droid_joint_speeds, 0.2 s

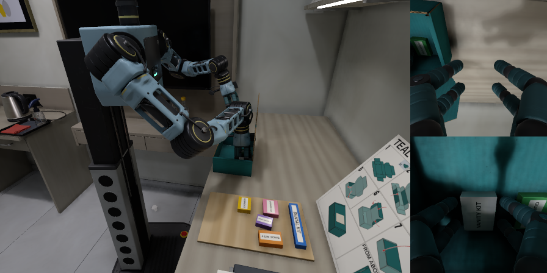R joints 40 11 -68 83 35 -89 -16, 442 -11 871, 10 -3 -99, 22 98 0, 55, tips 18 -35 131, 19 35 131, -19 35 131, -19 -35 131. L joints 14 57 -28 132 44 -87 -48, 426 232 1011, 37 -6 -93, 14 99 0, 40, tips 19 28 131, 19 -28 131, -19 -28 131, -19 28 131. Torso joints 822. Base. Camera 311 -790 1389, -3 89 -46, 100 2 -2

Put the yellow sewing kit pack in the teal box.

[0.01, 0.01, 0.01, 0.05, 0.01, -0.05, 0.01, 0.50, 0.000, 0.000, 0.000, 0.000, 0.000, 0.000, 0.000, 0.000, 0.000, 0.000, 0.000, 0.000, 0.00, 0.00, 0.00, 0.00, 0.00, 0.00, 0.00, 0.65, 0.000, 0.000, 0.000, 0.000, 0.000, 0.000, 0.000, 0.000, 0.000, 0.000, 0.000, 0.000, 0.000, 0.000, 0.000, 0.00]
